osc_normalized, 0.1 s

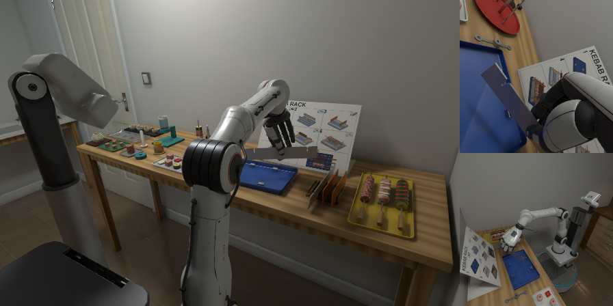R 696 67 124, 18 -26 -95, 82 58 0, 0, tips 23 59 176, 31 78 178, 7 75 177, -18 72 173, -39 75 155. Base. Camera -237 -270 529, 79 49 -38, 50 -86 -7

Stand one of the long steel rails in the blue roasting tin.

[0.033, 0.087, 0.000, 0.006, -0.008, -0.150, 1.00, 0.000, 0.000, 0.000, 0.000, 0.000, 0.000, 0.000, 0.000, 0.000, 0.000, 0.000, 0.000, 0.000, 0.000, 0.000, 0.000, 0.000, 0.000]
